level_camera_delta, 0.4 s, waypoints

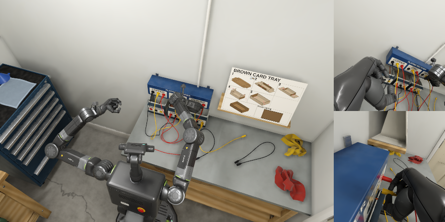R 200 1375 1035, 28 89 36, 92 -14 -37, 1, tips 17 34 106, 19 56 108, 6 45 63, -10 43 56, -22 42 51. L -296 1231 934, 91 42 1, 2 0 -100, 10, tips 17 -29 106, 18 -65 108, 6 -43 74, -10 -40 66, -21 -39 59. Base. Camera 1602, -1 81 59, 100 1 0

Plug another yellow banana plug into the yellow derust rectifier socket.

R501499504500500500499t501510495i502490494m500500501r500500500l500500500 L500500500500500500500t500500500i500500500m500500500r500500500l500500500
